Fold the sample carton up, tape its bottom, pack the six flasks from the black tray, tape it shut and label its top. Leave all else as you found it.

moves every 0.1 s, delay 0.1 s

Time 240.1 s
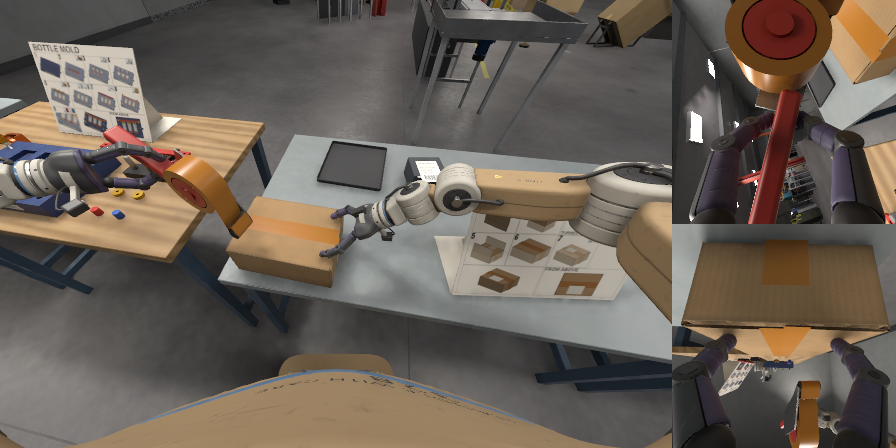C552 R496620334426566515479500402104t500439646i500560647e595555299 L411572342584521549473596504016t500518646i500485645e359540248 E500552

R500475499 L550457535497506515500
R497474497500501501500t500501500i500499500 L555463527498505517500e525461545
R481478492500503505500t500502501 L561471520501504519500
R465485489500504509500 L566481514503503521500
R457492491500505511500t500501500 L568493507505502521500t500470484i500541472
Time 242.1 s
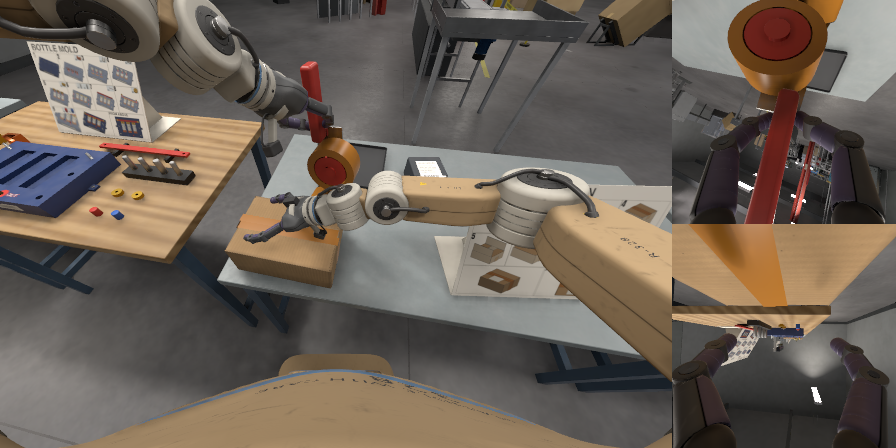C552 R456605334416547527469500405104t500440646i500560647e568560301 L490559355545566560411534529016t500517645i500484646e411498288 E500552

B485479508
B479468512
B473461515
B470456517
B469454518
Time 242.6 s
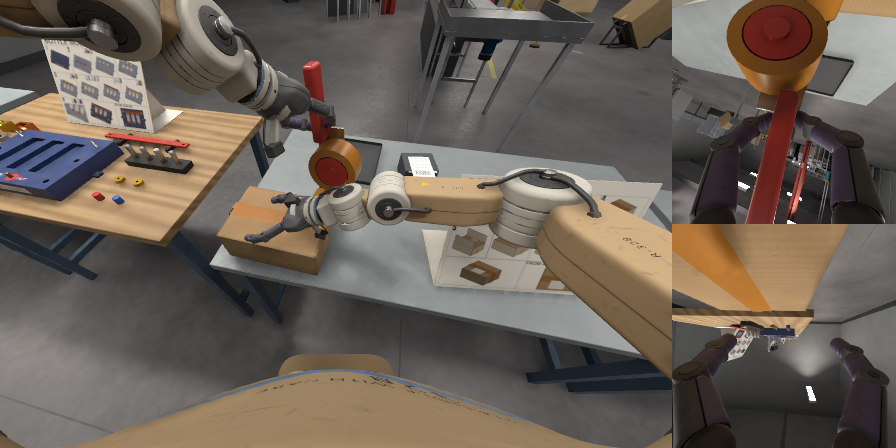C552 R456605334416547527469500405104t500440646i500560647e567560303 L491559355545566560411534529016t500517645i500484646e410497290 E500552

B469455517
Lt500470484i500542471 B473461515
B477467513
B484477509
B491487504
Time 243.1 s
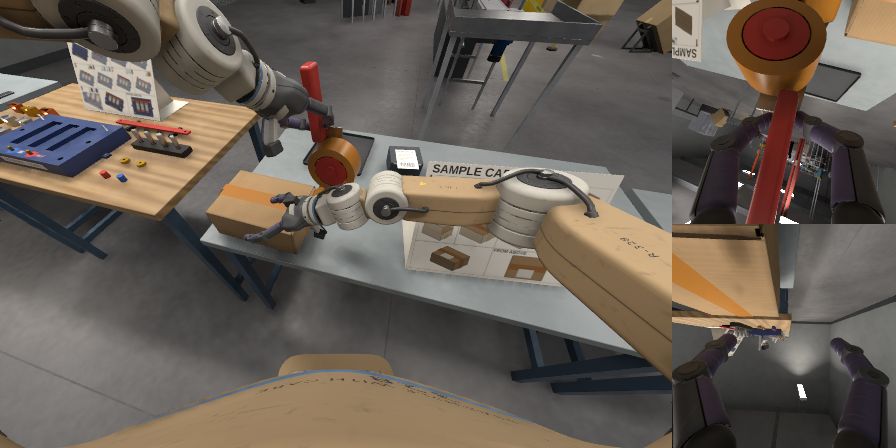C552 R456605335416547527469500405104t500440646i500560647e567560302 L490559356545566560411534529016t500517645i500484646e410498289 E500552

hold
hold
hold
hold
hold
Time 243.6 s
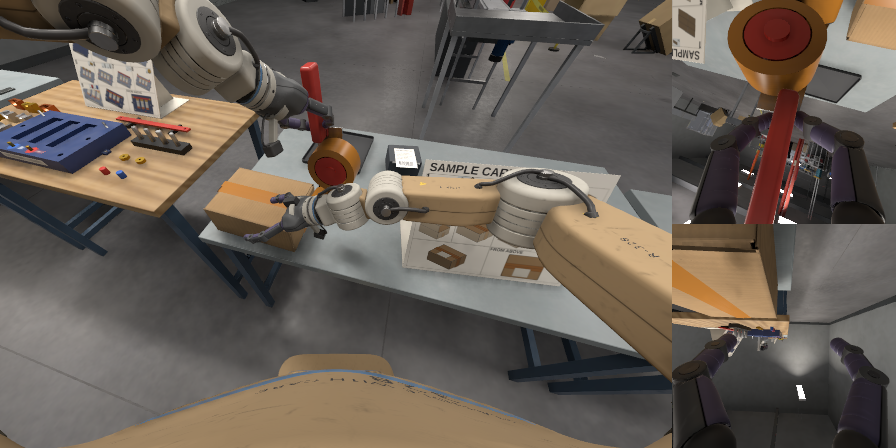C552 R456606334416547527469500405104t500440646i500560647e568560301 L490559355545566560411534529016t500517645i500484646e411498288 E500552

hold
hold
hold
hold
R501511498 L501509497507497499500
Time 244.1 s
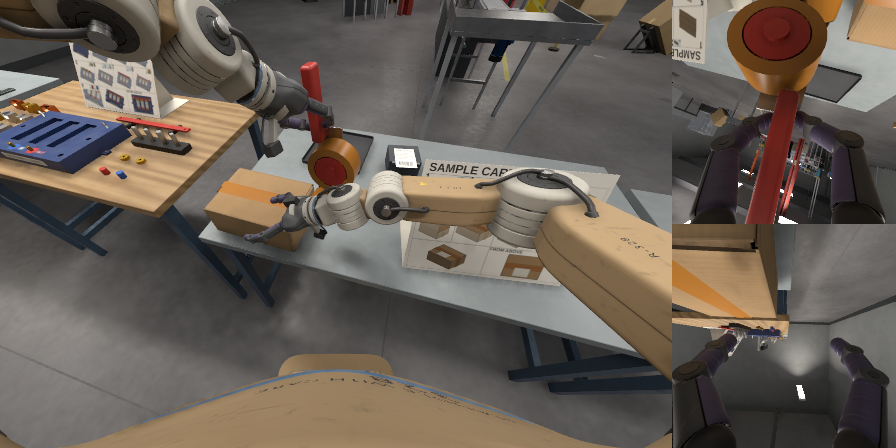C552 R456605334416547527469500405104t500440646i500560647e568560301 L490559355545566560411534529016t500517645i500484646e411498288 E500552

R501523498 L501520496512495498500
R501526498 L501526496509497498500
R501523498 L502526498
R501520498 L502529498501500500500e505518511
R501517498 L502528497
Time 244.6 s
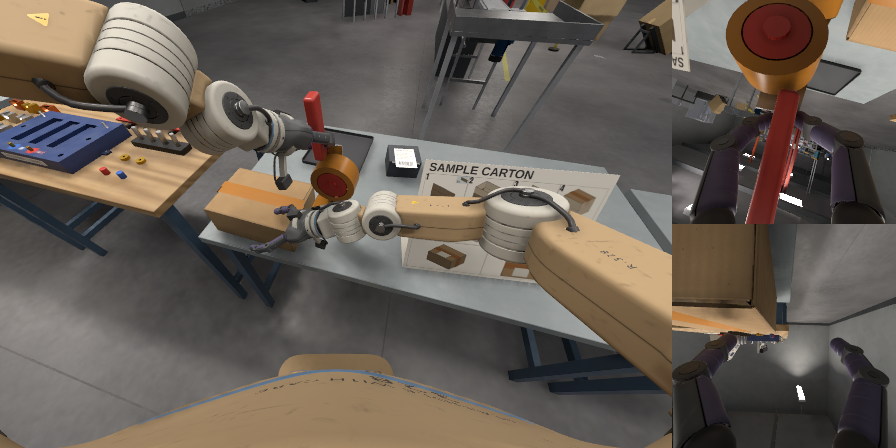C552 R456617334416547527469500405104t500440646i500560647e567566299 L490571355543558569410532529016t500517645i500484646e412504293 E500552

R501515499 L502527497
R501514499 L501526498500500501500
R501514499 L496516500502499509500
R502513499 L491505503505498517500
Rt500501501 L488498504506498520500i500541472e533482497
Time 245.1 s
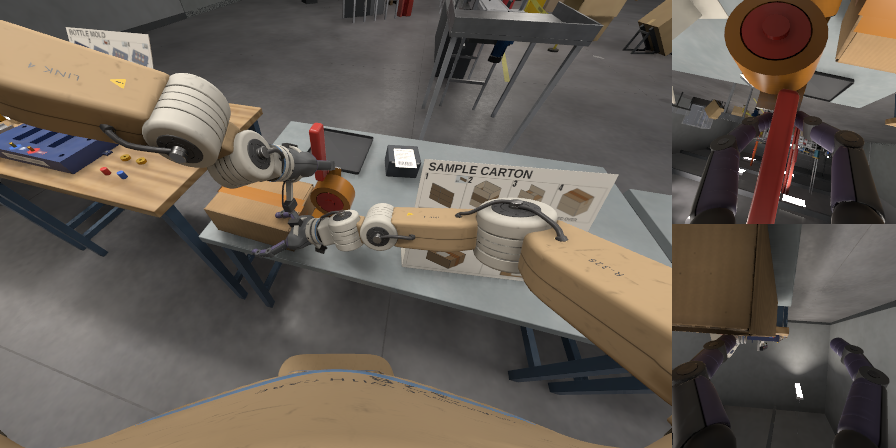C552 R455621335416545530469504405105t500439645i500560647e565570298 L489584356535560572406519529016t500517645i500484646e418510298 E500552

L487497504506498522500
L487496504506498522500
Rt500500501 L487496504506497522500t500468483i500538476
L486497504507497523500t500468483i500536479
L486497503507497523500
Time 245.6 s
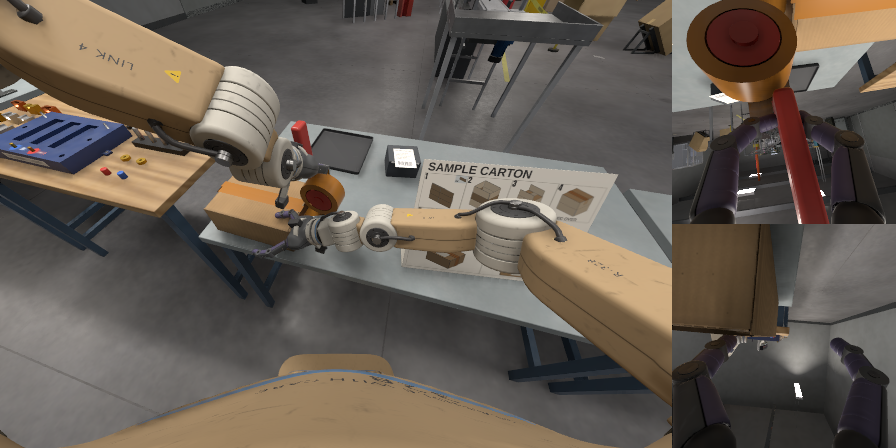C552 R455621335416545530469505405104t500440646i500560647e565570298 L483584358511561578405484526016t500519647i500487643e432505297 E500552

L490497502505498516500
Lt500467482i500540476
L494498500
hold
hold
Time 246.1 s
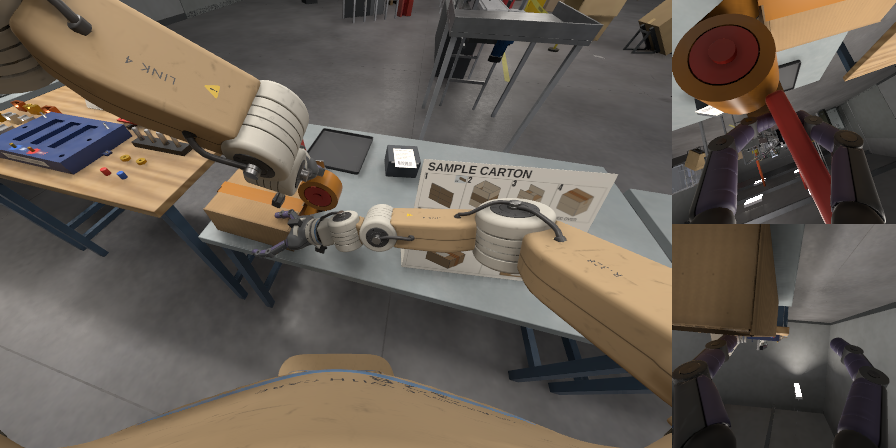C552 R455621335416544530469505405104t500440646i500560647e564570298 L480583359502558581408469524018t500519647i500484645e441505296 E500552

L495491501500499504500
L494484502499499503500e498489494
L493480503498499503500e496487493
L493480503498499502500e495488494
L491482503498499500500e490490495
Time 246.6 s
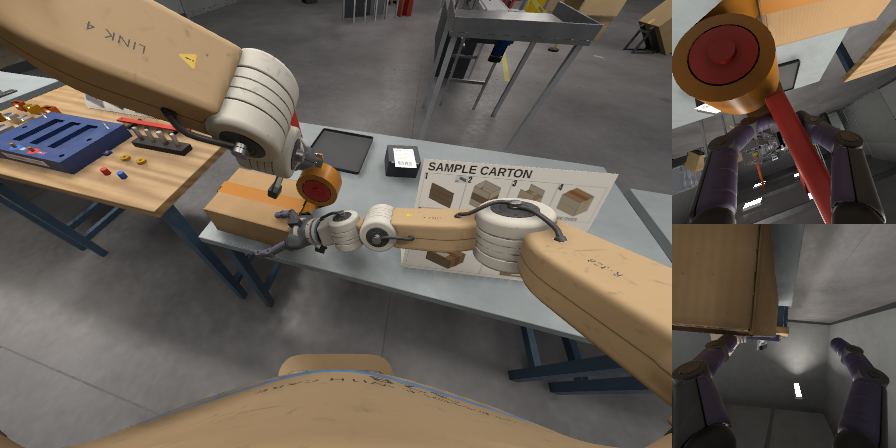C552 R455621335415544530469505405104t500440646i500560647e564570298 L479578360502561579408471525018t500519647i500484645e438501294 E500552

L488486503499499499500e485493497
L484489504499499497500e480496498
L483491504498499496500t500467481i500540477e476497498
Rt500500501 L483496504498500496500e477500499
L483498504499500497500e478501499
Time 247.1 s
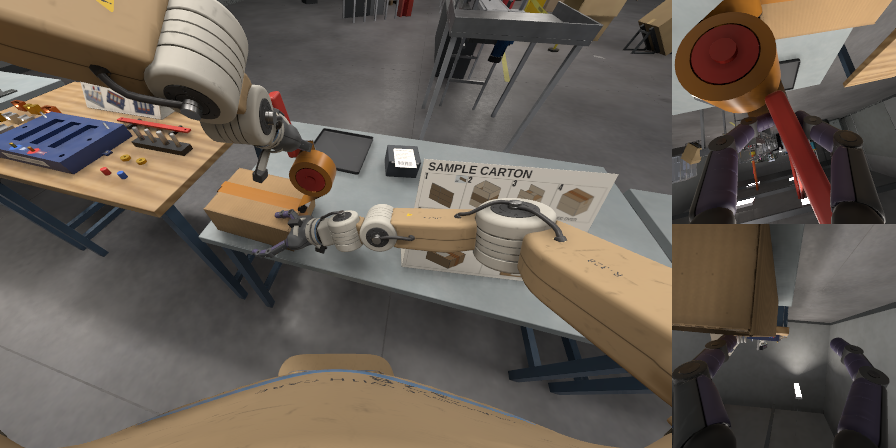C552 R455621335416545530469505405104t500439646i500560647e565570298 L474572362508564577405482524018t500518647i500483645e427498292 E500552

L482500504499500497500e478503499
L482502504498500497500e477504499
L484502505498501495500t500471483i500542474e476506499
R501512499494499499500t500499500 L484499504498501494500t500475486i500546470e474506497
L483501504498500494500e473508496
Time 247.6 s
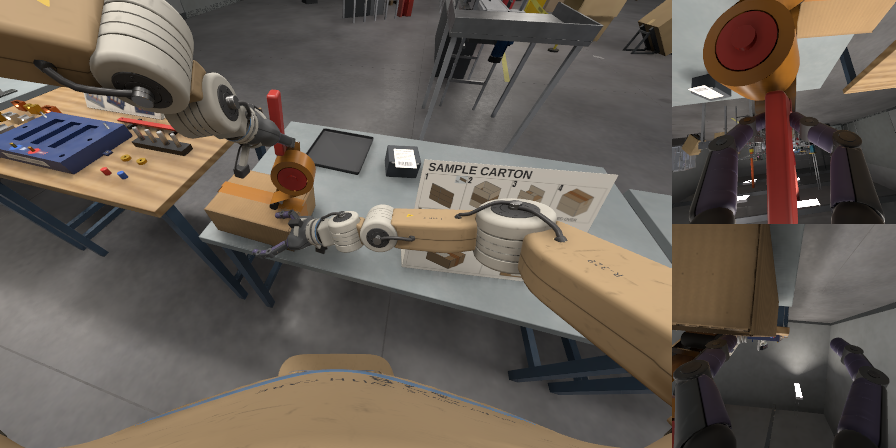C552 R455621335416545530469505405104t500440647i500560647e565571298 L465573365513565575404491525015t500512643i500480647e414500292 E500552

L483502505498500493500e474510496
L483503505498500493500e474510495
R502511500t500501500 L482505505497500492500e473511495
L482506504497500492500t500477488i500546471e474513495
L481508504497500492500e475514494
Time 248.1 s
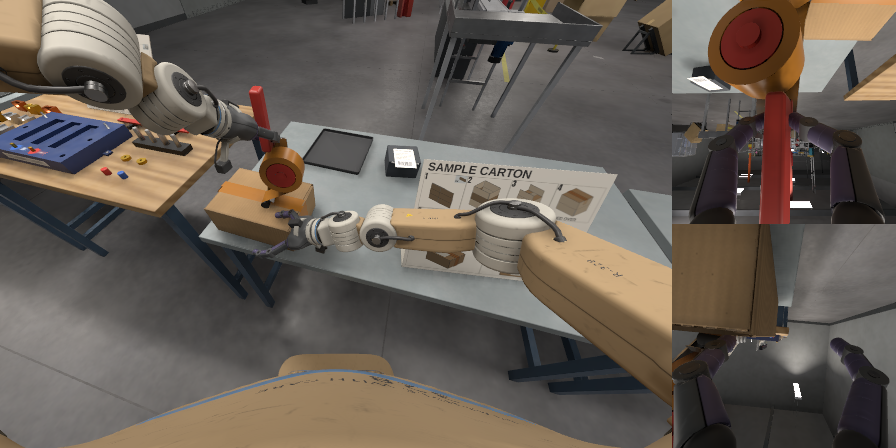C552 R455622336416545530469505405104t500439646i500560647e565571299 L456573368521565573403504525015t500511643i500480647e400504290 E500552

L481509504496500493500
L482508505496500492500
L487506503496501487500t500480490i500548469e472526493
L491504501495501481500e469530491
L495502499495502478500e474526490
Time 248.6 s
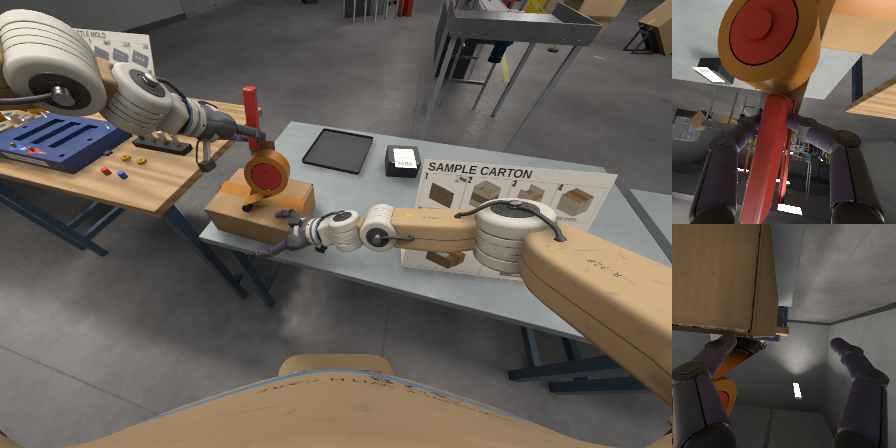C552 R455621335416544530469505405104t500439646i500560647e565570298 L449575370533565569406522525014t500509641i500478649e388512286 E500552

L498501499495502476500t500482492i500549467e477527490
L499498500495502475500
L499495500496502476500t500480490i500549466
L500483499497501483500
L501469499499501492500t500476488i500546468e497494495
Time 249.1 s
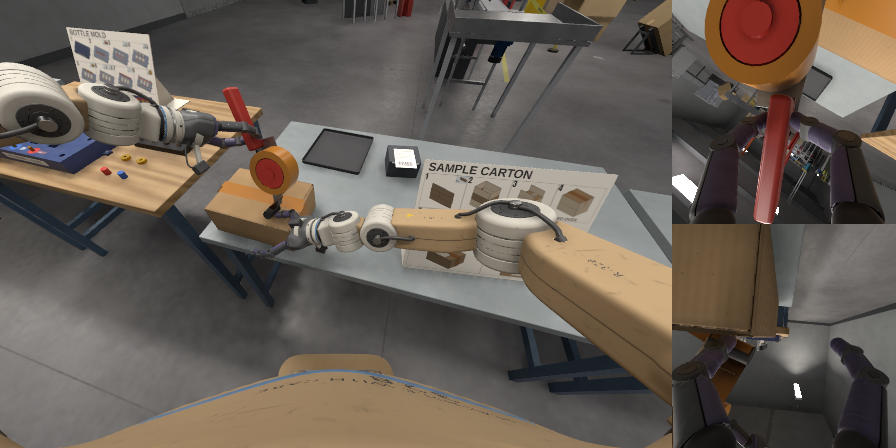C552 R456621335416545530469505405104t500439646i500560647e566571298 L448573370560552561424560524015t500514644i500482648e377525280 E500552

Rt500501501 L500459500500500495500e499485494
L497456501499500495500t500473486i500544469e500484494
L492452502498500495500e500485494
L488451503498500495500e501485495
L492468502499500496500e501490497
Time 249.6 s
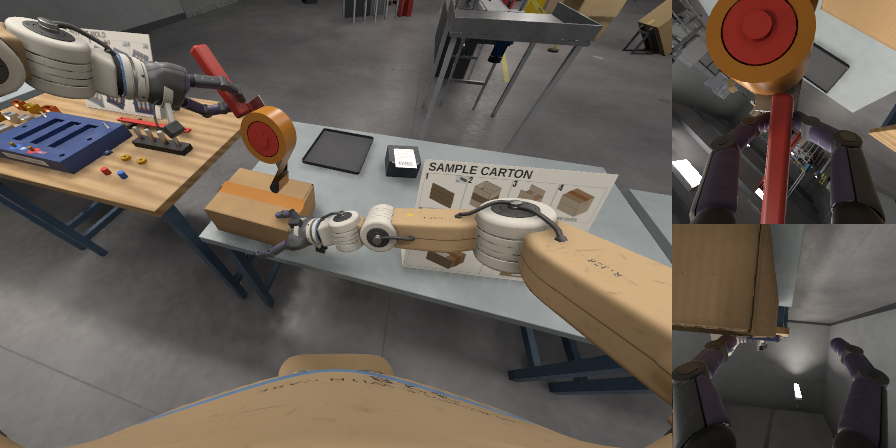C552 R456621335416545530469505405104t500439646i500560647e565571298 L446553371564548560429566523015t500515645i500483647e376519277 E500552

L498487500
hold
Rt500501501
hold
hold
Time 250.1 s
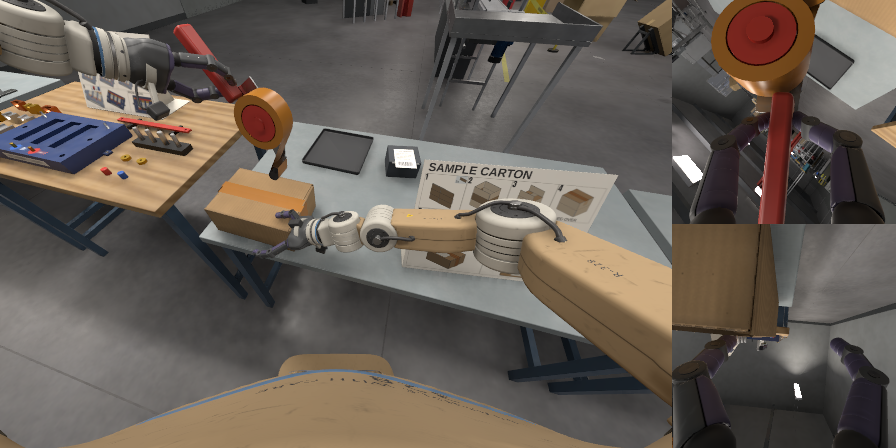C552 R456622335416545530469505405104t500439646i500560647e565571298 L444548371565547560430568523015t500515645i500483647e376516276 E500552

R502495498 L500498499
R503478498t500505501i500495500
R505463498494499500500t500505500
R513459496495499498500i500495500 L503496496500500499500
R534465493494496493500i500495500e527462511 L502496496
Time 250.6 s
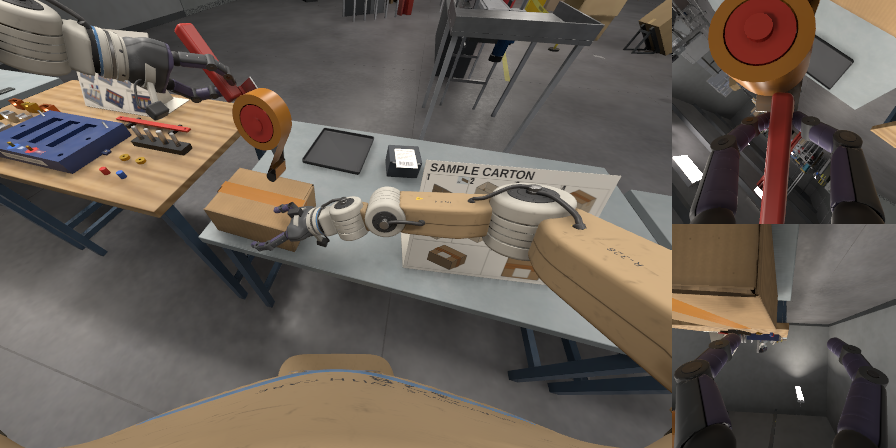C552 R459610334417549526470500405095t500444647i500555647e571562301 L445548370565547560430568523015t500515645i500483647e377516275 E500552

R554473491491494488500t500501500i500495500e537455509 L501497498
R565477490489493486500t500502500i500495500
R566478490489492485500t500503500i500495500
R566478490489492484500t500504500i500495500
R566478490489492484500i500495500
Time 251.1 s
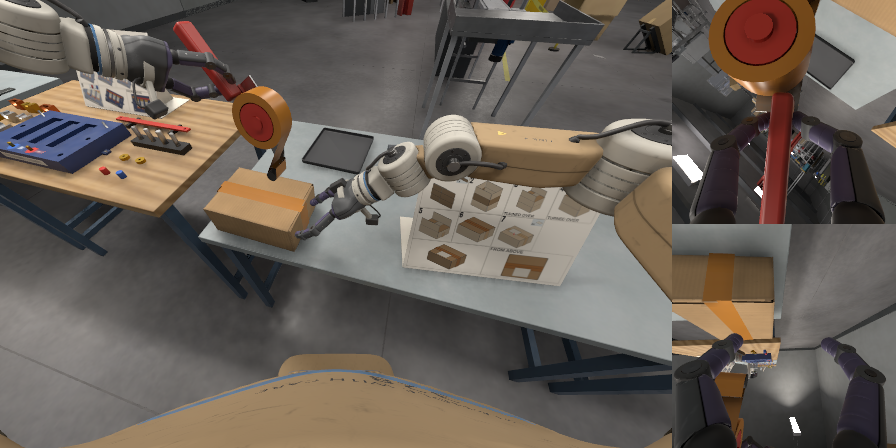C552 R488598329428568509479491403085t500447646i500549647e587544302 L444547370565547560430568522015t500515645i500483647e376516275 E500552

R564479489489492485500t500503500i500495500
R565478490489492484500t500503500i500495500e514462491
R567478490489492483500t500504500i500495500e508459490
R561480490490493485500t500504500i500495500
R538487493493495491500t500504500i500495500
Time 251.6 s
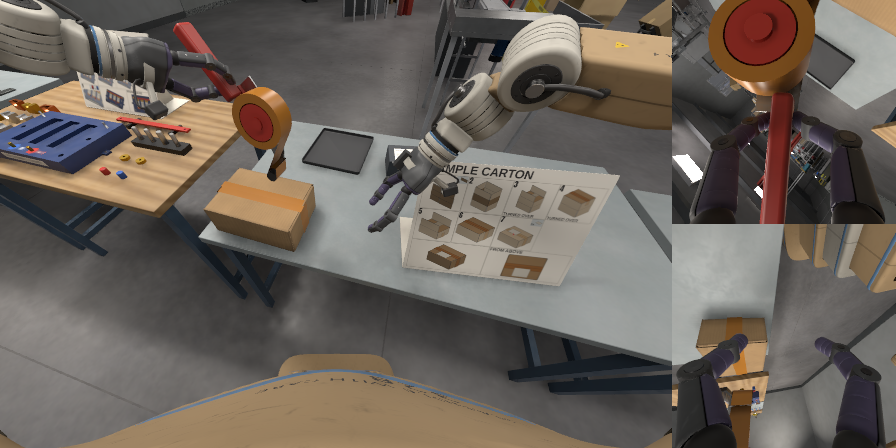C552 R523588324450585487486477404073t500452646i500542647e599524297 L444547370565547560430568523015t500515645i500483647e376516275 E500552

Ri500495500
R502499498t500503500i500495500
R501499498500500499500t500504500i500495500
Rt500504500i500495500
Rt500505500i500495500
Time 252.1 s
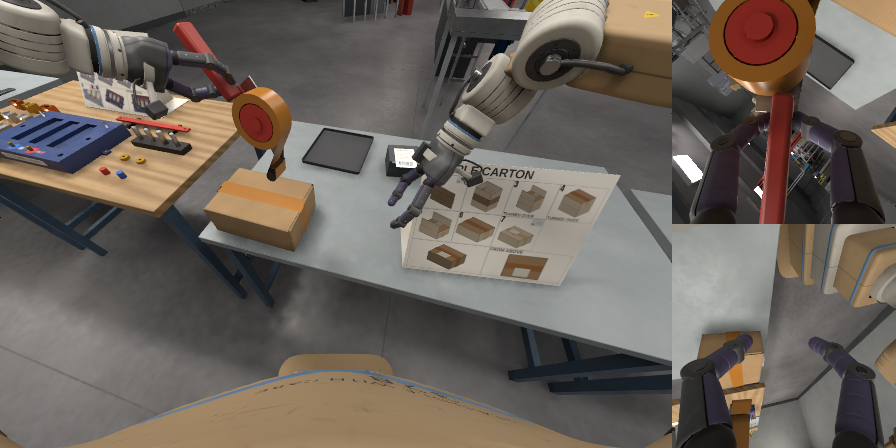C552 R529586323455587482488474404060t500458646i500534647e600519295 L444547370565547560430568522015t500515645i500483647e376516275 E500552

R501499499t500505500i500495500
Rt500505500i500495500
Rt500505500i500495500
Rt500506500i500495500 B501499498
Rt500505500i500495500 B503494493
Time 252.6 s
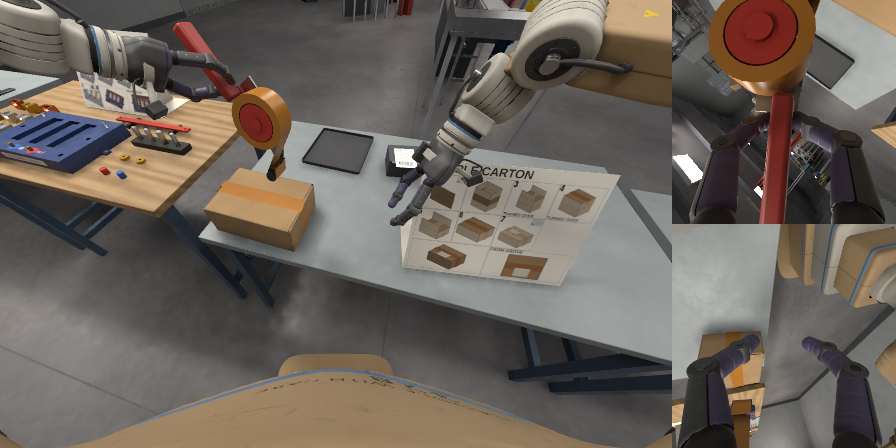C552 R529586323455587482488474404045t500466646i500527647e600519295 L444547370565547560430568522015t500515645i500483647e376516275 E500552

Rt500506500i500495500 B507488486
Rt500506500i500495500 B511482479
Rt500506500i500495500 B515476471
Rt500506500i500495500 B518470465
Rt500506500i500495500 B521464457
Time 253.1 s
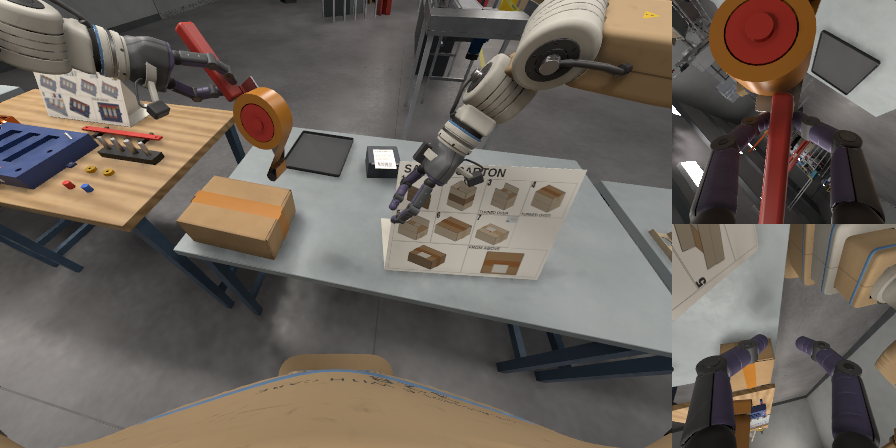C552 R530586323455587482488474404028t500475646i500520647e598519296 L445547371565547560430568523015t500515645i500483647e375516273 E500552

Rt500506500i500495500 B524459452
Rt500506500i500495500 B526454446
Rt500506500i500495500 B529449440
Rt500506500i500495500 B531445437
Rt500506500i500495500 B532443434
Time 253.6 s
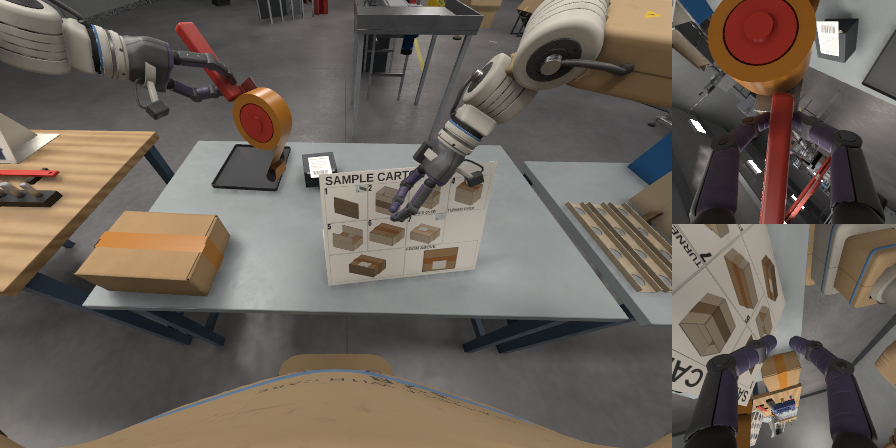C552 R530586323455587482488474404010t500486646i500512647e600519295 L445547370565547560430568522015t500515645i500483647e377516275 E500552

Rt500506500i500495500 Lt500474486i500544468 B533439429
Rt500506500i500495500 L502497498500500499500 B534438428
Rt500506500i500495500 B535436426
Rt500508496i500488495 B535436426
Rt500519489i500473484 B534438427
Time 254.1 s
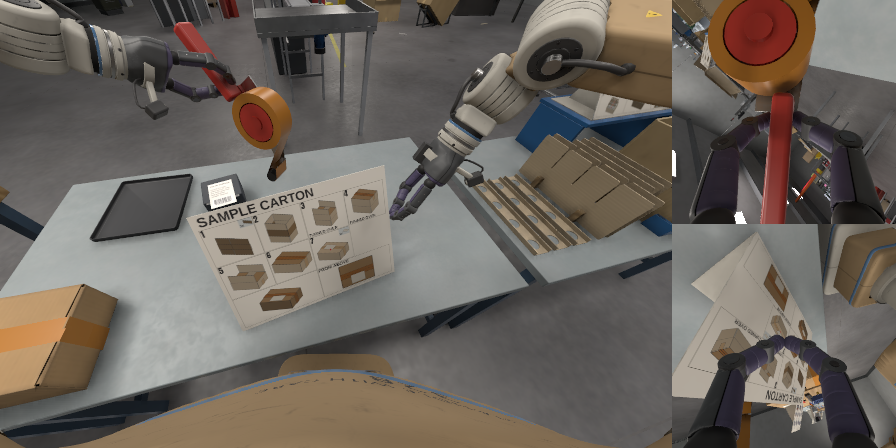C552 R529586323455587482488474404000t500493647i500507647e595519295 L444547370565547560430568522015t500515645i500483647e372516269 E500552

Rt500513493i500480489 B535437426
Rt500506498i500490496 B534438429
Rt500502499i500495498 B532441433
Ri500496498 B530445436
Rt500502498 B528449440
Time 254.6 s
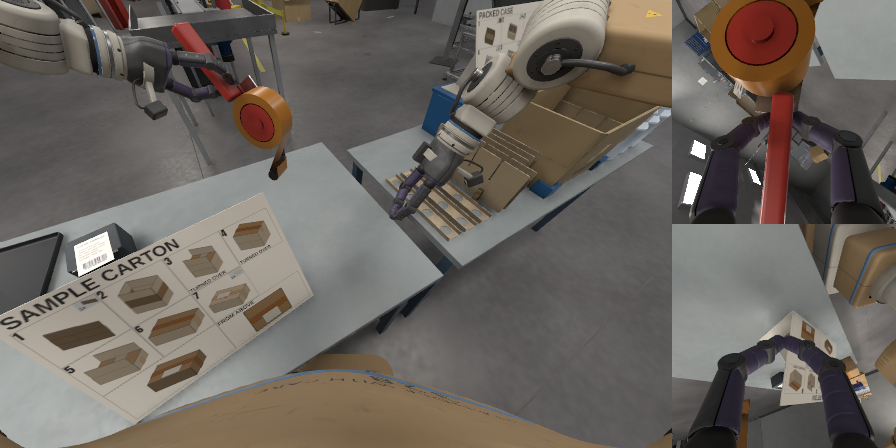C552 R529586323455587482488474404000t500493646i500506647e595519295 L444547370565547560430568522015t500515645i500483647e371516269 E500552

B527452444
B524458451
B522463456
B519468462
B515474469
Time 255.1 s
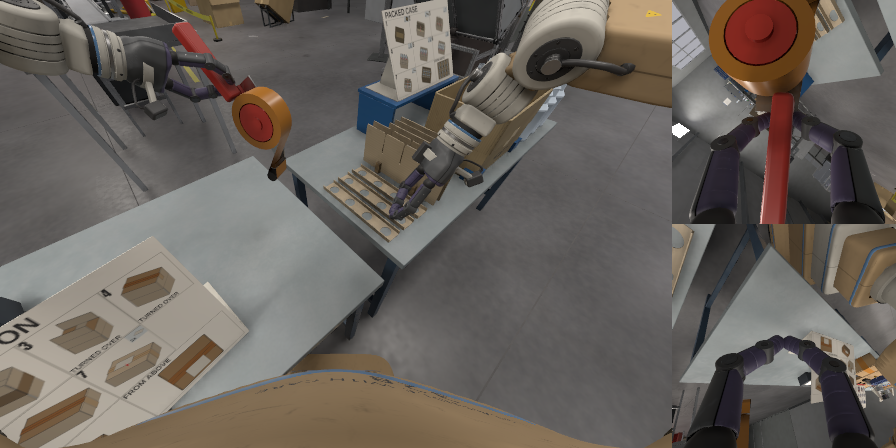C552 R529586323455587482488474404000t500493645i500506646e599519295 L444547370565547560430568522015t500515645i500483647e375516274 E500552

B511480477
Ri500496498 B508486484
B505493492
hold
hold
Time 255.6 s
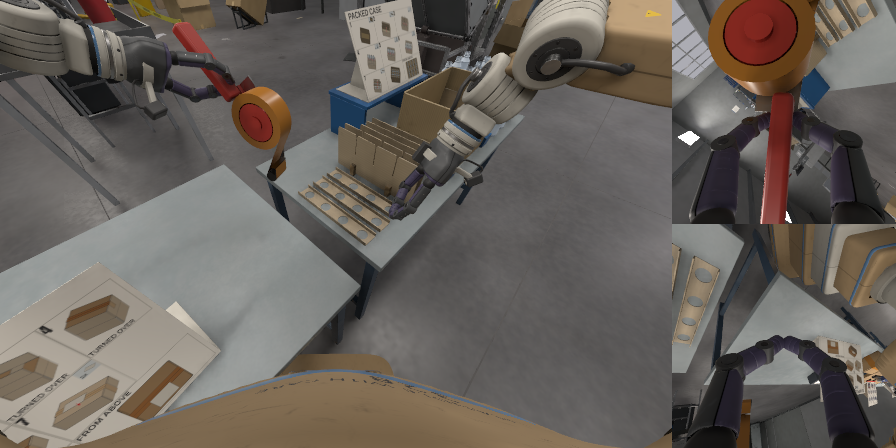C552 R529586323455587482488474404000t500493645i500506646e599519295 L444547370565547560430568522015t500515645i500483647e375516274 E500552

Rt500502499
hold
Ri500497499
hold
hold
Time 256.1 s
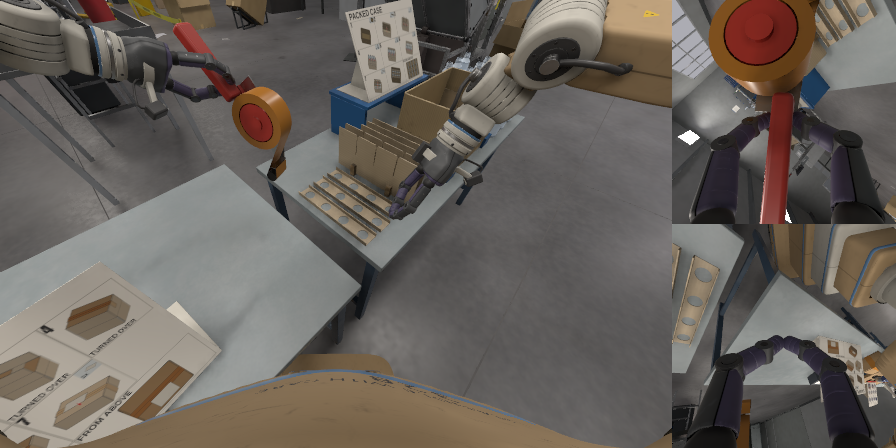C552 R529586323455587482488474404000t500493645i500506646e600519295 L444547370565547560430568523015t500515645i500483647e376516275 E500552

hold
L502505491503507510500
L504512484507514520500
L506514481508517523500
L505514480508517523500
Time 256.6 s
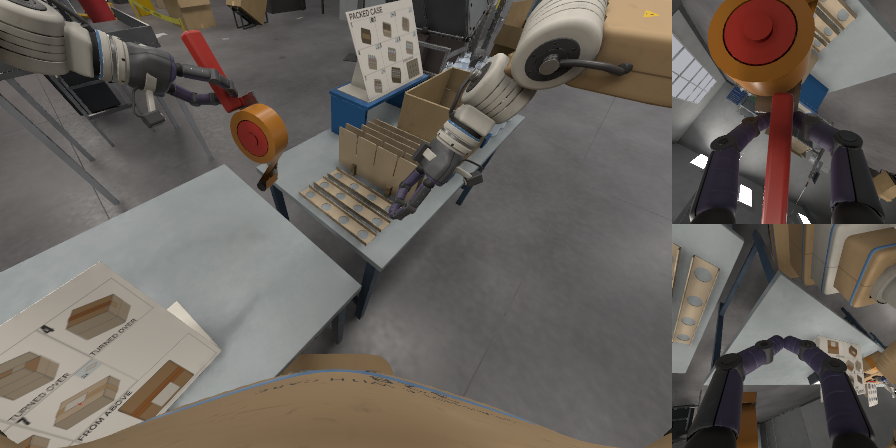C552 R529586323455587482488474404000t500493645i500506646e600519295 L445553365562557554422548540015t500515645i500483646e378513275 E500552

L505515480507518524500
Ri500496498 L505515481506519523500
L505515481506521522500
L505514481505522521500
L505515481504522520500
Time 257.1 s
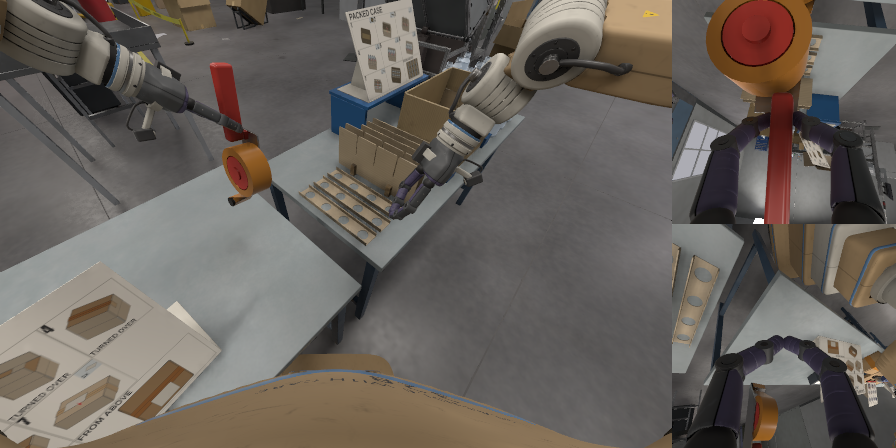C552 R529586323455587482488474404000t500493645i500506646e600519295 L447563355551575541431508572015t500515645i500483646e383505276 E500552

L505516481504523520500
L504515481503524518500e517493510
Ri500497499 L505515481503525518500e518496512
L505515481502525517500e520495512
L505515480501526517500e522495513
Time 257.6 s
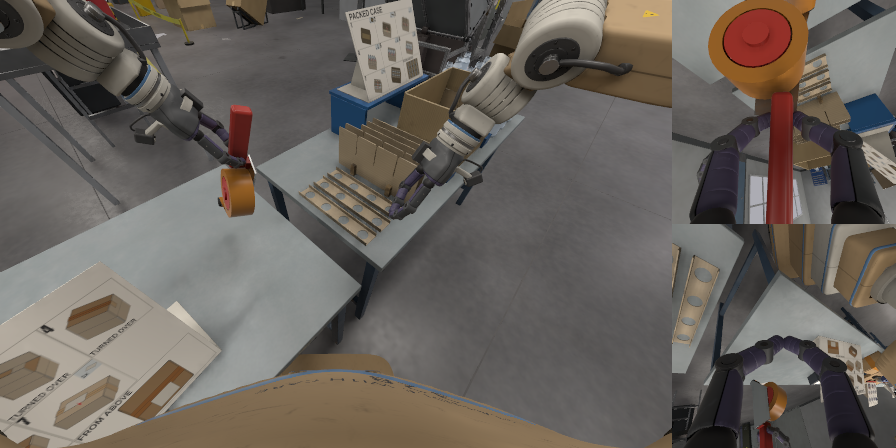C552 R529586323455587482488474404000t500493645i500506646e600519295 L449572347540588527467486593015t500515645i500484646e389502279 E500552

L505515481500527516500e522497514
L505516481499527514500
L505516481498528513500
L504515481498528513500e526500513
L504516481497529512500
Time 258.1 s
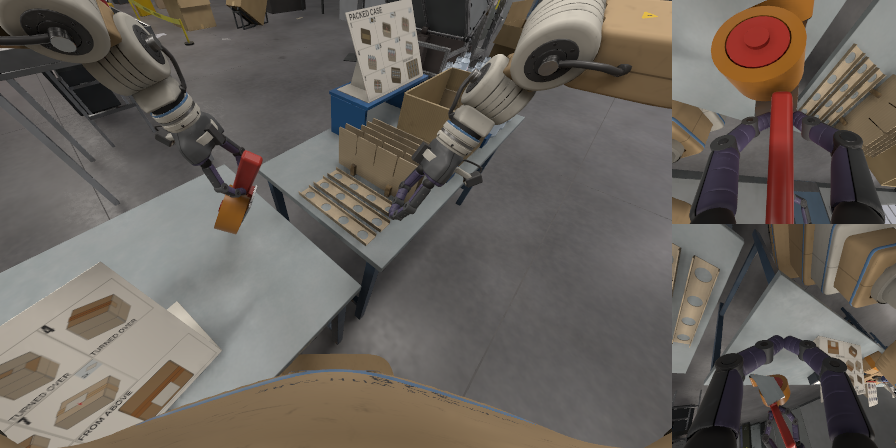C552 R529586323455587482488474404000t500493645i500506646e599519295 L451583335522597508527486595015t500515645i500484646e402499286 E500552

L504517481496528511500
L504519484496525510500e526507515
L504522486496522508500
L502524490497514505500
L500524495499506503500
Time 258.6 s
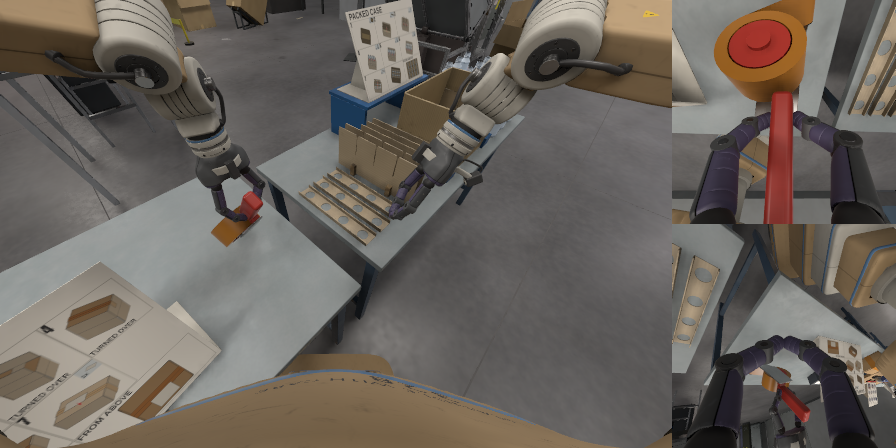C552 R529586323455587482488474404000t500493645i500506646e599519295 L452595328508600494565500576015t500515645i500484646e412503292 E500552

L495522500503500504500
L490521504505498506500e503515508
L486520506506497507500e502518509
L485518508507497507500
L486518508506497507500e504517508
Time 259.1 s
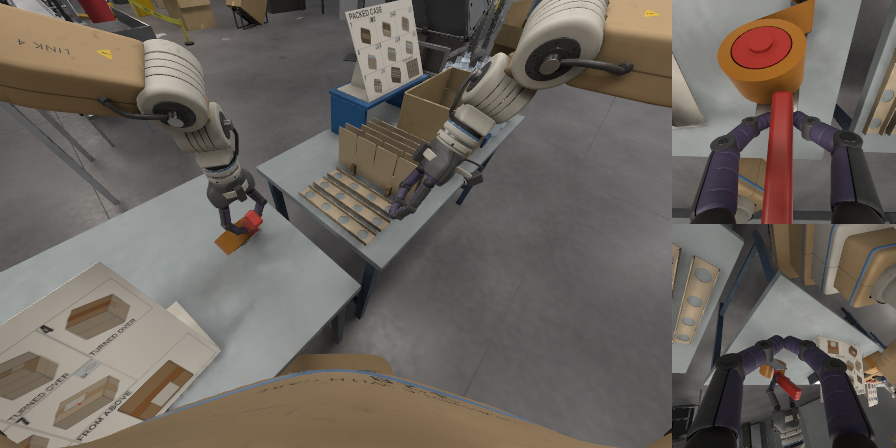C552 R529586323455587482488474404000t500493645i500506646e599519295 L448607330500600500564500577015t500515645i500484646e413510296 E500552

L486520508505497507500e503519508
L486520507505498506500
L486522506505498506500
L488523506505498506500
L489523505504498506500e507521507
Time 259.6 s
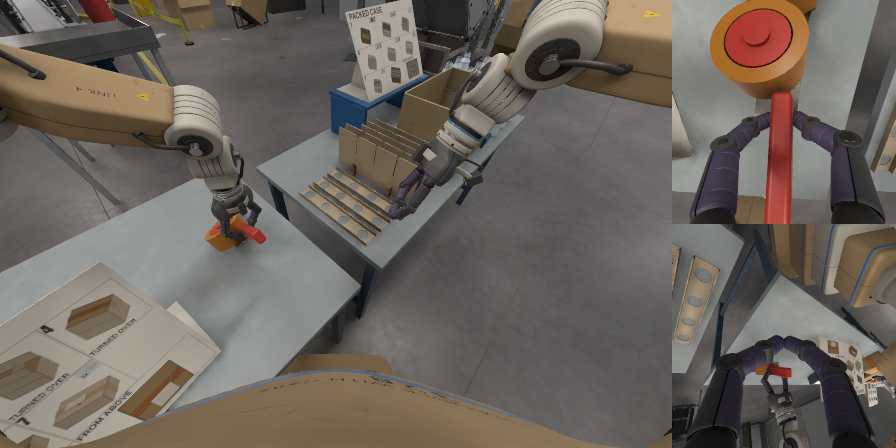C552 R529586323455587482488474404000t500493645i500506646e599519295 L440619335488599509561500580015t500515645i500484646e413518299 E500552

L490523504504498505500e506526507
L491524504504498505500e507525506
L493525503504498505500e509526505
L496526501503499505500e510528505
L497527500503499505500e510531504
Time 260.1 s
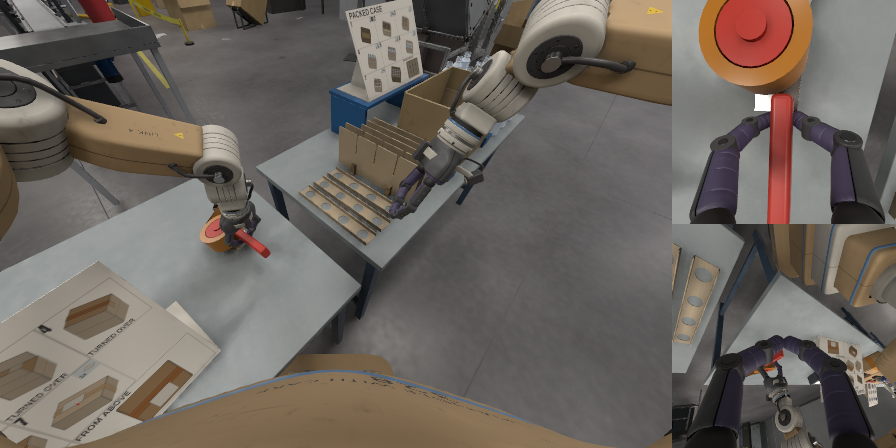C552 R529585323455587482488474404000t500493645i500506646e599518295 L435632338479596516558500582015t500515645i500483646e416529302 E500552

L497524501503499505500e510528502
L497516499502500503500e506520501
Le501508500
L499501498
hold
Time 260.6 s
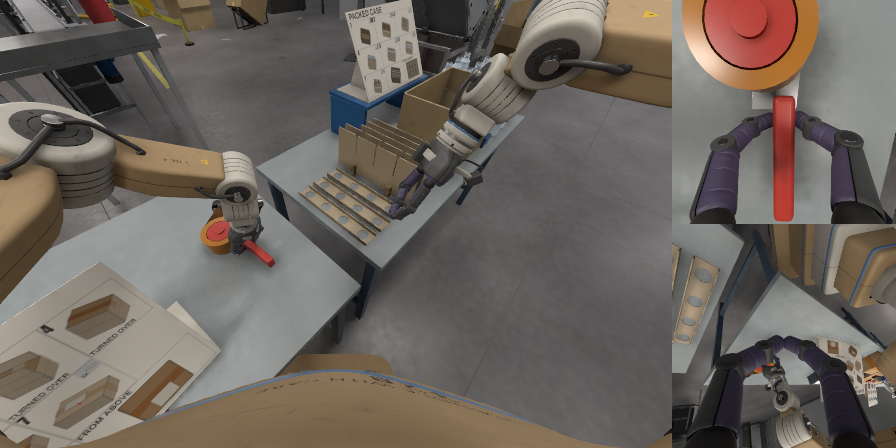C552 R529586323455587482488474404000t500493645i500506646e599519296 L434642339472594520558500582015t500516645i500485645e419541303 E500552

Lt500479490i500534480
Lt500492497i500513495
Lt500501500i500499500
Lt500503500i500497500
Lt500504500i500496500
Lt500507500i500493501
Li500493501
hold
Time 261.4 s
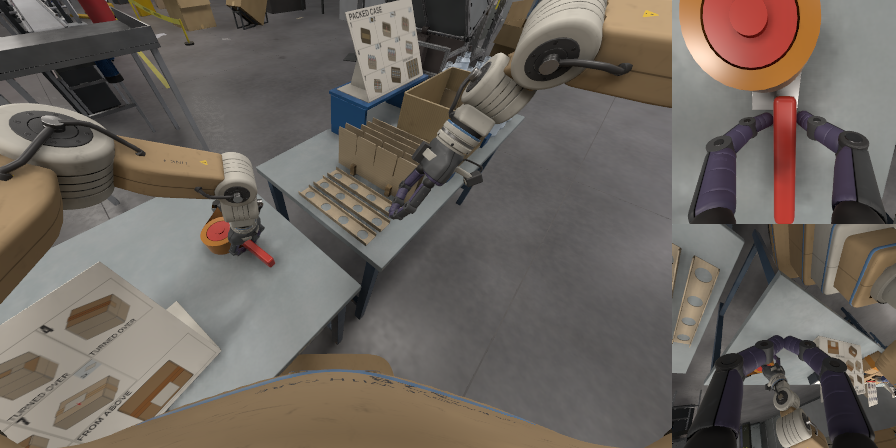C552 R529586323455587482488474404000t500493645i500506646e599519295 L434642339473594519557500582026t500522646i500480646e419541303 E500552

Lt500501500
hold
L500496499t500506500i500493500
R500502498 L500485499t500513500i500487500
R500505498 L501472499
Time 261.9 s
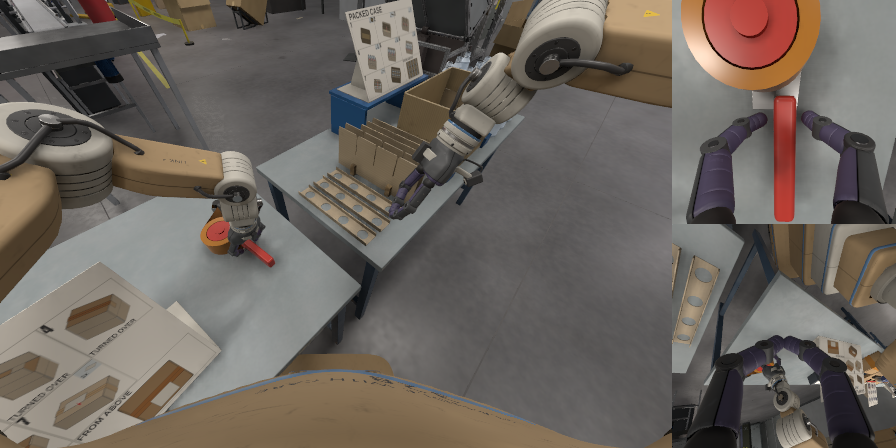C552 R529587323455587482488474404000t500493645i500506646e599519295 L434640339473594519557500582046t500532646i500469646e418540303 E500552

R500506498 L502459497
R500506498 L504451494
R500506498 L507448490501501500500e499458494
R500506498 L510447484503502498500e501451490
R501506498 L514448474504503497500e498452486
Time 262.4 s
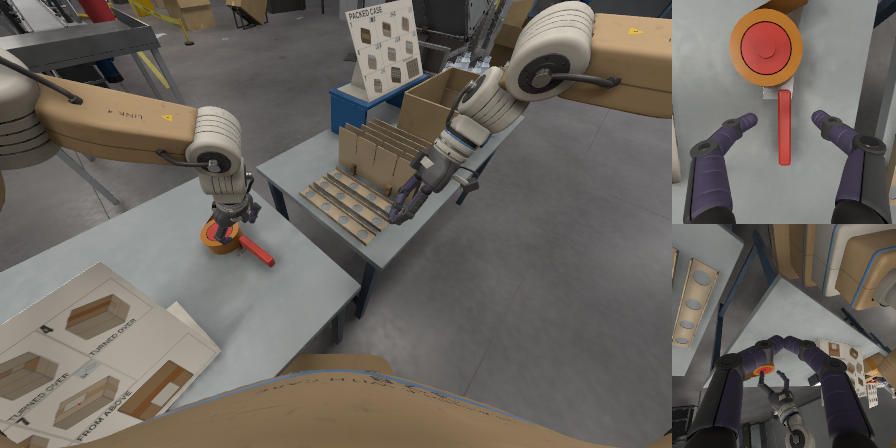C552 R529591323455587482488474404000t500493645i500506646e600521296 L438615335475594523559496581059t500539646i500463646e415520300 E500552

R501506498 L517449465505504496500e498450481
R500506498 L518454460504503496500e502454479
R500507498 L519456456503503497500e508453474
R500506498 L519459454502502498500e512457473
R500506498 L519460453e513463473
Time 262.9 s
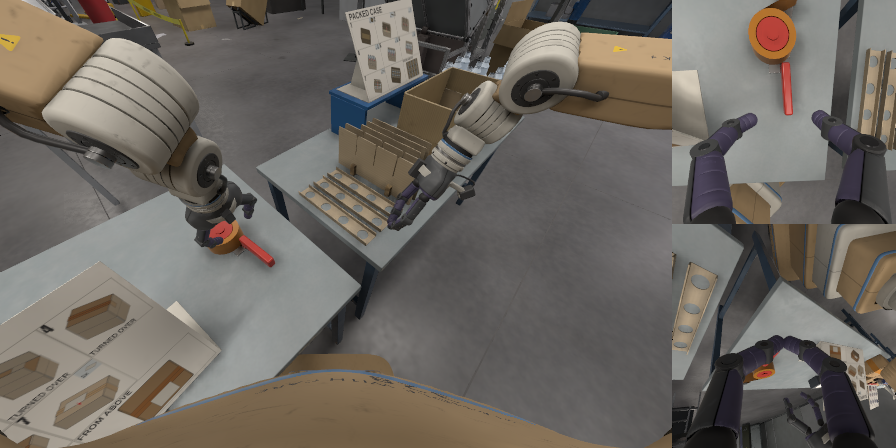C552 R529594323455587482488474404000t500493645i500506646e600523296 L447592317482593532563486576060t500539646i500463646e416498290 E500552

R500506499 L520461453e514466472
R500506499 L521461455496499502500
R500506498 L523460465491495506500
R500506498 L524460476488492508500
R500503499 L518474487490494506500
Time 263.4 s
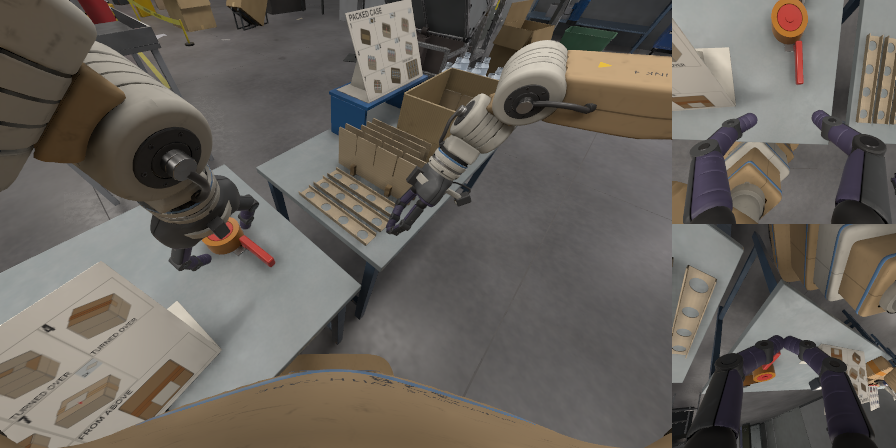C552 R530599323455587482488474404000t500493645i500506646e600526297 L458571296477594526560493579060t500539646i500462646e425480275 E500552

L507491495
L500498498
hold
hold
hold
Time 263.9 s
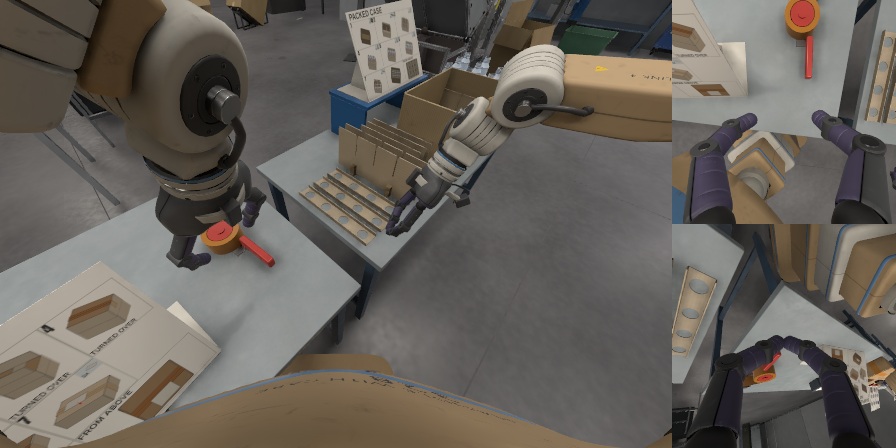C552 R530599323455587482488474404000t500493645i500506646e600526297 L461567294473594519558500582060t500539646i500462646e430478272 E500552

B499501501
B496505504
B490511508
B485517513
B480522517
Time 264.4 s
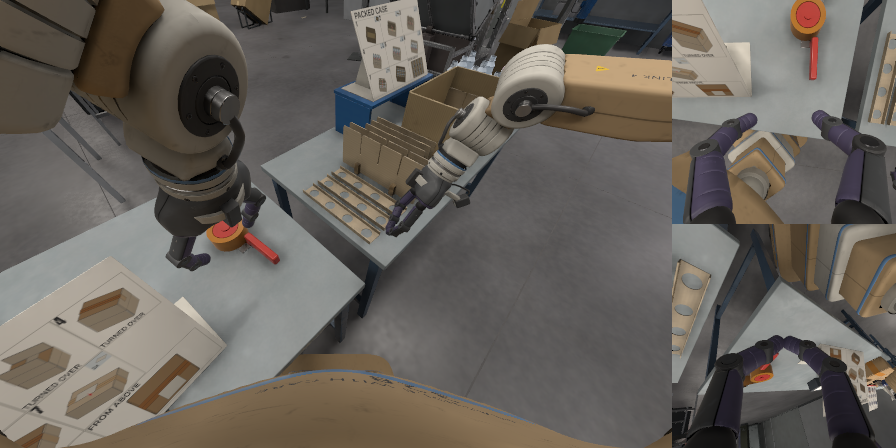C552 R529599322455587482488474404000t500493645i500506646e601526297 L460567294473594519558500582060t500539646i500462646e430478272 E500552

B475528521
B471533524
B467537528
B464540531
B460544534
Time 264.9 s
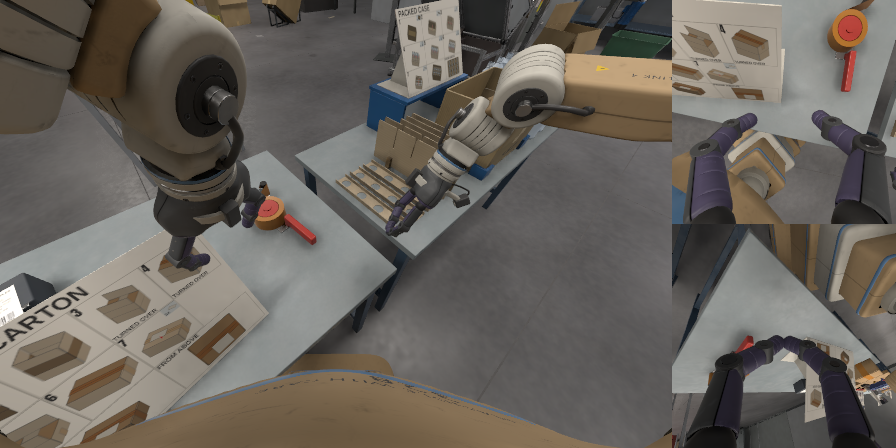C552 R529599322455587482488474404000t500493645i500506646e603526297 L461567294473594519558500582060t500539646i500462646e432478274 E500552

B458546535
B456548537
B456548537
B454549538
B455549538
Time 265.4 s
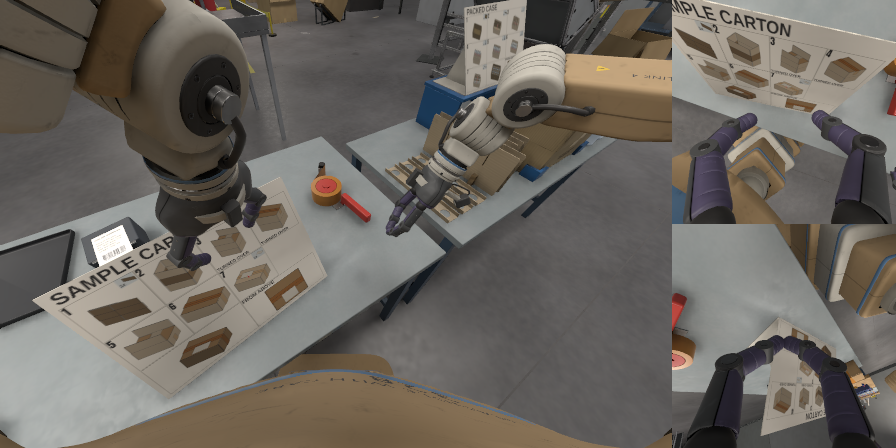C552 R530599322455587482488474404000t500493645i500506646e600526297 L461567294473594519558500582060t500539646i500462646e430478272 E500552

B456548537
B459545534
B460543533
B464539530
B468536527
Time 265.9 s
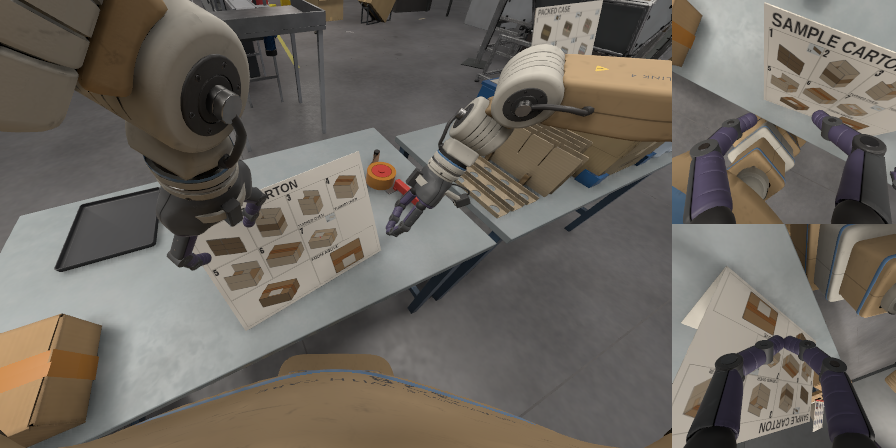C552 R530599323455588482488474404000t500493645i500506646e604526298 L461567294473594519558500582060t500539646i500462646e433478275 E500552

B471533525
B476527520
B480522517
B485516512
B491510507
